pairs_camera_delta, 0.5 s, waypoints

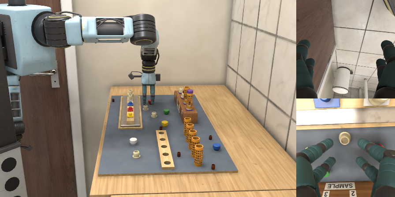R 1 5 1479, -1 94 34, -2 -34 94, 39, tips 19 -28 131, 19 27 131, -19 27 131, -19 -27 131. L -713 334 1665, -29 86 43, 7 47 -88, 112, tips 19 66 131, 19 -66 131, -19 -66 131, -19 66 131. Base. Camera 1463, 0 -94 -34

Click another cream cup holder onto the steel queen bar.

R: position x=+4 y=+7 z=+1 rotation rx=+0.0 ry=-1.3 rz=-0.9 grip=-1 thumb thumb_x=+0 thumb_y=+1 thumb_z=+0 index index_x=+0 index_y=+0 index_z=+0 middle middle_x=+0 middle_y=+0 middle_z=+0 ring ring_x=+0 ring_y=-1 ring_z=+0 | L: position x=+0 y=+0 z=+0 rotation rx=+0.0 ry=+0.0 rz=-0.1 | base forward=+0 left=+0 turn_left=+0.0
